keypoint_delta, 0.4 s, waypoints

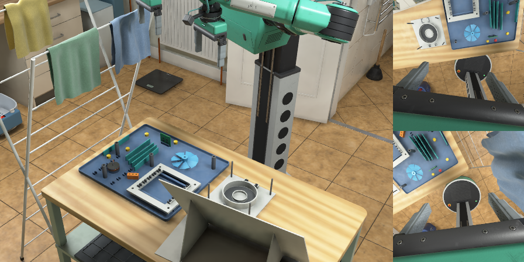R -166 721 1684, 0 100 0, -56 0 83, 110. L 44 695 1396, 0 100 0, -56 0 83, 110. Base. Camera 2018, 0 58 82, 100 -1 0

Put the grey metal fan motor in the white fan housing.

R501500500500499499500499499 L501500500500500499500500499 B474572364
